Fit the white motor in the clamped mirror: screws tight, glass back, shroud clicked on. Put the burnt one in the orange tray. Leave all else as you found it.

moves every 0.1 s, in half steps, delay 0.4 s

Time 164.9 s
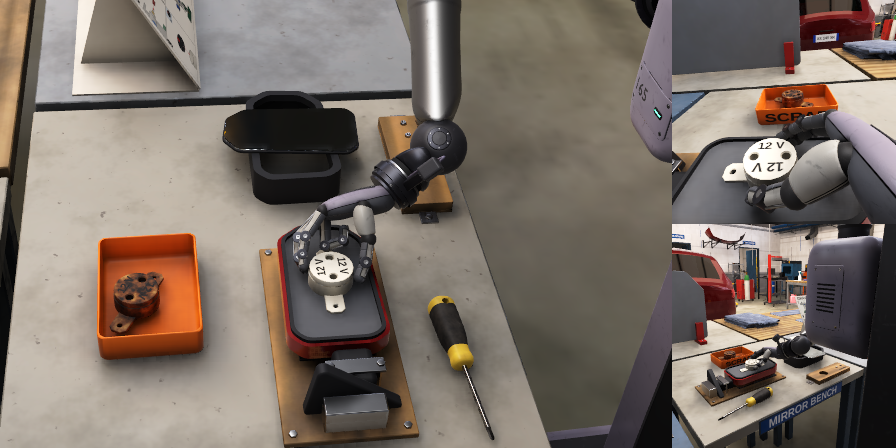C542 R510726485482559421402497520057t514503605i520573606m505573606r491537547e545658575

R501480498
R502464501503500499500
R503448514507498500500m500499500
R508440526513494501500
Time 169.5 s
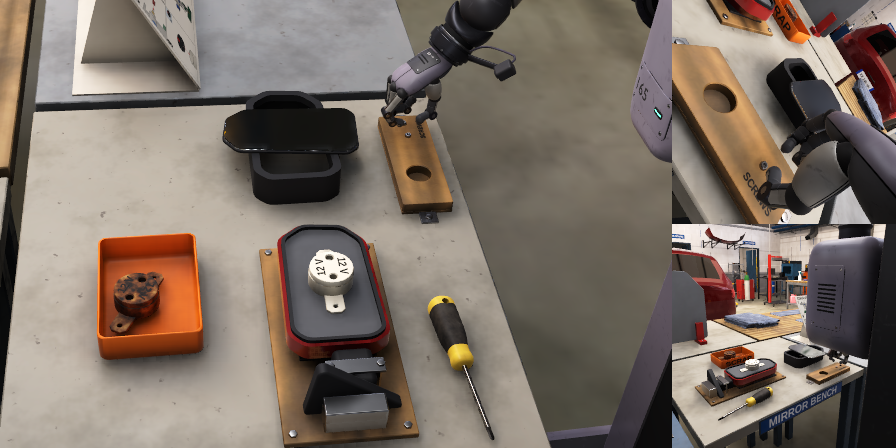C542 R538733568495600498408495462011t514522591i515555592m505537562r491534555e609639602

hold
hold
hold
R497498498
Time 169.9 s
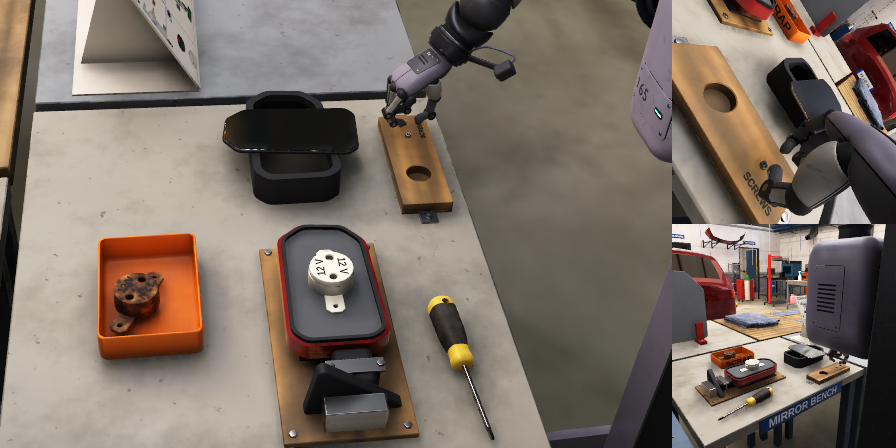C542 R538733568495600498408495462009t514524591i515554591m505536563r491533555e609639602

hold
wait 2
R499514497
R499526497
R499532497
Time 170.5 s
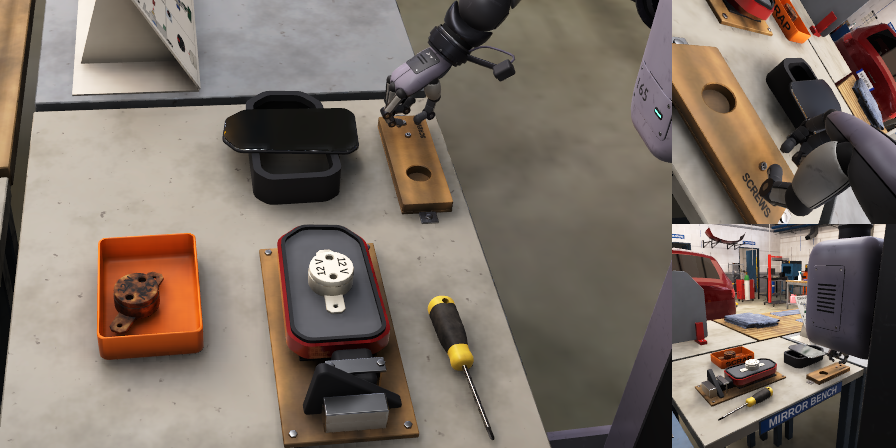C542 R538733568495600498408495462008t515525591i515555591m505537563r491534556e609639602

R499528497
R499518497
hold
hold
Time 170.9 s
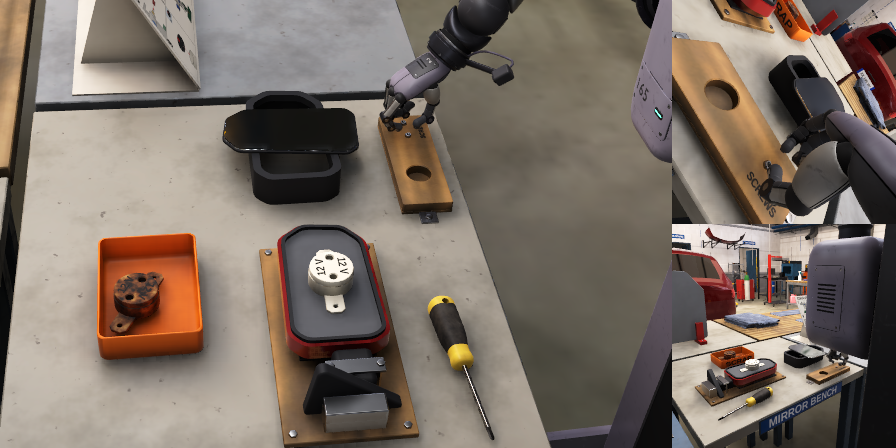C542 R538736568495600498408495462008t515525591i515555591m505537563r491534556e608640602

Rt500504500i500496500
Rt500505500i500495500
hold
Ri501495500
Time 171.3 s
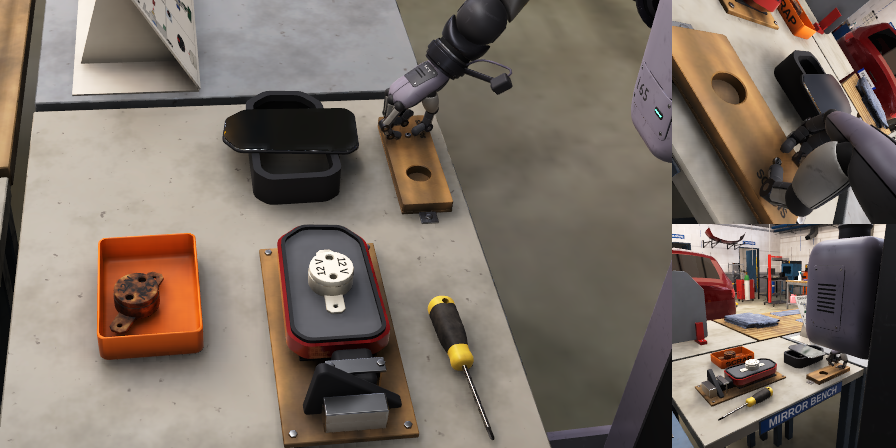C542 R538739568495600498408495462008t514525590i515555591m505537563r491534556e608644602

Rt500496500i500495500
hold
Ri500495500
hold
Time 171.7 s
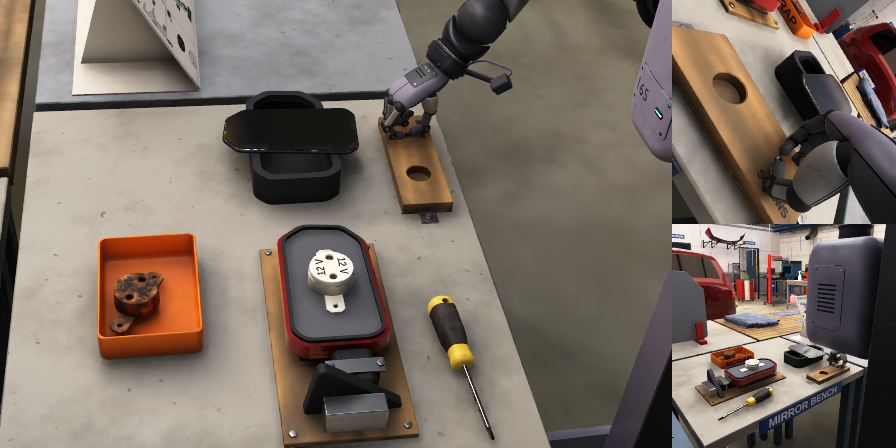C542 R538739568495600498408495462002t514529590i515550591m505536563r491534556e608644602

Rt500501500i500499499m500500499
Rt501504499i501498498m500500498r500500498
R500498500m500500497
R500490500t501504499i501497499r500500497
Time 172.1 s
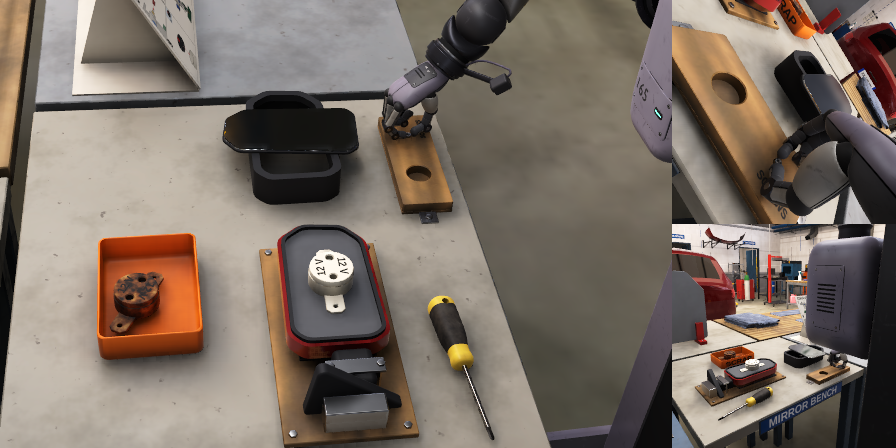C542 R538739568495600498408495462002t514526590i516545591m505536563r491534556e608644602

R498478499m500500497
R499458497t500504499i500496499r500500498
R499444497t500506499i500495498m500500497r500500498
R499454497t500507498i500494497r500500498
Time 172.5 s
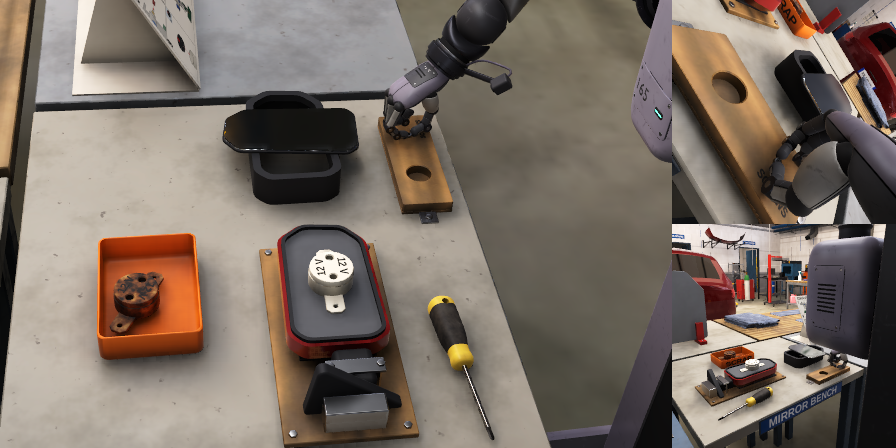C542 R538739568495600498408495462001t515527590i516544591m505537560r491534554e608644602

Ri501493496m500500497r500500498
Rt501508497r500500498
Rm500500498r500501498
hold
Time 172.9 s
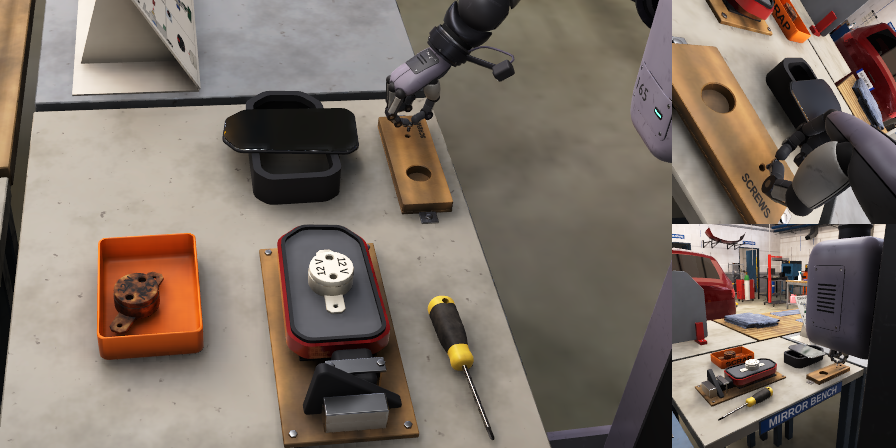C542 R538732568495600498408495462000t514527591i516544592m505537557r491534552e608639602

Rt501508496m500501498r500501498
R492484479500498500500
R476460443e492502502
R459446402500496500500e472520504
